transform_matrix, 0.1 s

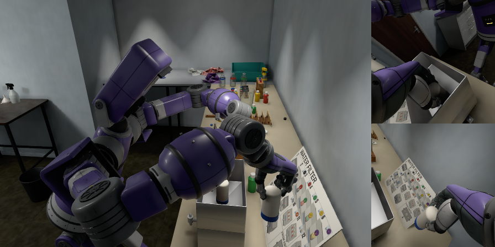R 566 -201 379, 0 0 -100, 87 49 0, 34, tips 15 23 124, 24 72 125, 6 72 125, -10 43 56. L 440 60 251, 0 0 -100, 31 95 0, 35, tips 16 -23 124, 24 -72 125, 6 -72 125, -10 -42 56. Base. Camera 460 -735 818, -17 89 -43, 98 17 -4
right matrix: -0.492 0.870 0.002 0.566 0.870 0.492 0.001 -0.201 0.000 0.002 -1.000 0.379; gripper: 0.034; thumb: 0.015 0.023 0.124; index: 0.024 0.072 0.125; middle: 0.006 0.072 0.125; ring: -0.010 0.043 0.056
left matrix: -0.949 0.315 -0.002 0.440 0.315 0.949 0.001 0.060 0.003 0.000 -1.000 0.251; gripper: 0.035; thumb: 0.016 -0.023 0.124; index: 0.024 -0.072 0.125; middle: 0.006 -0.072 0.125; ring: -0.010 -0.042 0.056
base: 0.000 0.000 0.000

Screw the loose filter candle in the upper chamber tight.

right matrix: -0.492 0.870 0.001 0.566 0.870 0.492 0.002 -0.202 0.001 0.002 -1.000 0.379; gripper: 0.020; thumb: 0.017 0.048 0.116; index: 0.022 0.060 0.122; middle: 0.006 0.059 0.121
left matrix: -0.678 0.735 -0.002 0.439 0.735 0.678 0.002 0.060 0.003 0.000 -1.000 0.251; gripper: 0.020; thumb: 0.017 -0.048 0.117; index: 0.022 -0.058 0.122; middle: 0.006 -0.059 0.121
